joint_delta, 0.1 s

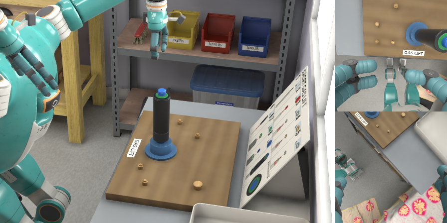R joints 107 131 -22 114 -37 105 -101, 272 -343 440, 37 24 -90, 75 -65 13, 126, tips 0 -75 146, 12 74 147, -12 74 147. L joints 134 65 -69 102 -66 103 -19, 465 128 301, 4 -2 -100, 0 -100 2, 35, tips 0 26 129, 12 -26 130, -12 -25 131. Torso joints 372. Base. Camera 760 -1385 1040, -14 84 -52, 98 18 2

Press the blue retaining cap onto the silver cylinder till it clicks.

done
